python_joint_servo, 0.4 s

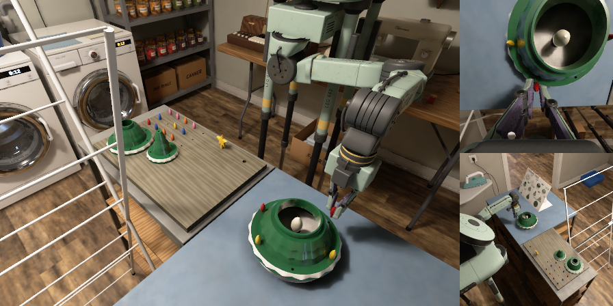R joints -91 100 80 91 -100 -99 4, 611 376 107, 0 0 -100, -10 -99 0, 11. Torso joints 604. Base. Camera 1077 446 591, -59 -49 -63, -64 77 1
arm.servo_j([-1.584, 1.738, 1.402, 1.595, -1.743, -1.734, 0.062])
arm.gripper.move(0.011)
torso.move(0.604)
base.move(0.000, 0.000, 0.000)

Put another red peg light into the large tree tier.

arm.servo_j([-1.590, 1.698, 1.427, 1.618, -1.706, -1.707, 0.054])
arm.gripper.move(0.006)
